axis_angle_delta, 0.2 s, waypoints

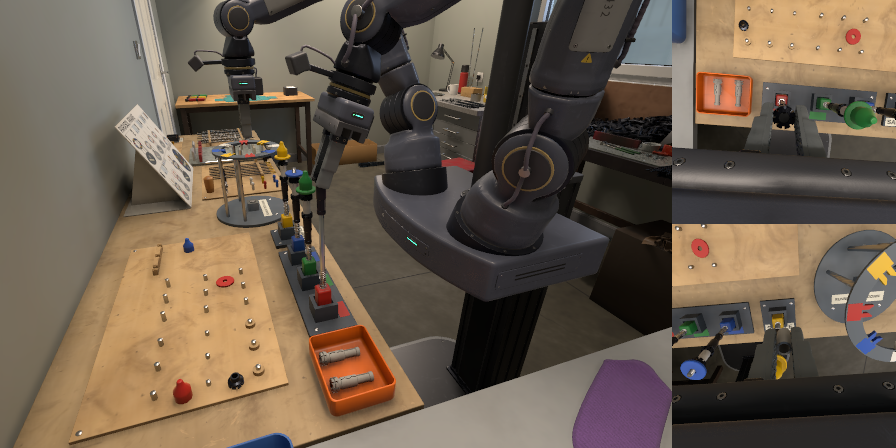R 450 -251 1047, 0 0 -100, 0 -100 0, 14. L 376 95 1040, 34 0 -94, -1 -100 0, 21. Base. Camera 531 612 1230, -29 -84 -45, -94 33 0

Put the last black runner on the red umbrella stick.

right position: 0.0 0.0 0.0; gripper: 1.0
left position: 0.0 0.0 -4.2; gripper: 1.6
base: 0.0 0.0 0.0
